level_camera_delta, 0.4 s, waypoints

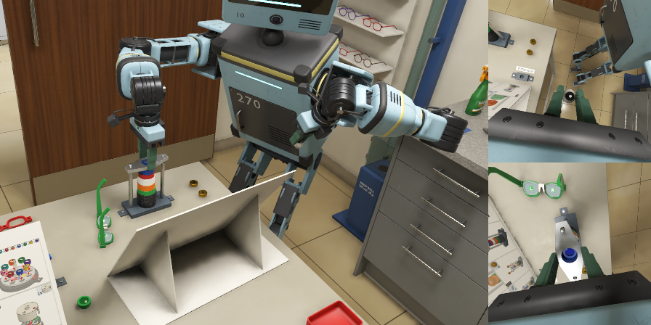R -179 729 1094, 1 100 1, -57 0 82, 43. L 226 646 1148, -30 85 44, 82 -1 58, 23. Base. Camera 888, 6 54 84, 99 -12 0

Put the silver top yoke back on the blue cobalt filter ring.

R502496502500501501488 L500500501500500500491 B500500500
